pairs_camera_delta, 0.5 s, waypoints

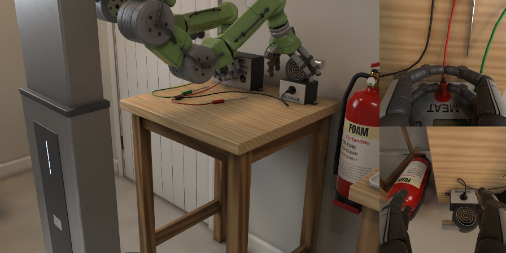R 325 -168 1311, 39 72 57, -67 -20 71, 126, tips 18 -74 147, 18 74 147, -18 74 147, -18 -74 147. L 139 -182 1656, -1 94 34, -67 -26 69, 0, tips 18 9 131, 18 -6 131, -18 -13 131, -18 15 130. Base. Camera 454, -1 -93 -36

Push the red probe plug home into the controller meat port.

R: position x=+0 y=+0 z=+0 thumb thumb_x=+0 thumb_y=+0 thumb_z=+0 index index_x=+0 index_y=+0 index_z=+0 middle middle_x=+0 middle_y=+0 middle_z=+0 ring ring_x=+0 ring_y=+1 ring_z=+0 | L: position x=+0 y=+0 z=+0 grip=+1 thumb thumb_x=+0 thumb_y=-5 thumb_z=-1 index index_x=+0 index_y=+6 index_z=-2 middle middle_x=+0 middle_y=+5 middle_z=-2 ring ring_x=+0 ring_y=-5 ring_z=-2 | base forward=+0 left=+0 turn_left=+0.0
